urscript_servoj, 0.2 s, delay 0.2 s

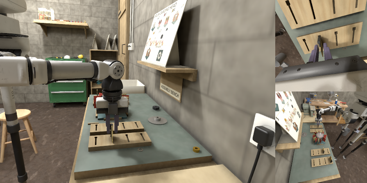R joints 83 91 -92 116 -89 88 -61, 640 -188 88, 0 0 -100, 100 6 0, 17. Torso joints 616. Base. Camera 632 -762 377, 17 96 -24, 99 -16 3
servoj([1.4481, 1.5936, -1.5984, 2.0210, -1.5608, 1.5388, -1.0564])
rq_move(216)
set_torso([0.616])
set_base([0.000, 0.000, 0.0000])

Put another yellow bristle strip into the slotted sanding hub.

rq_move(251)
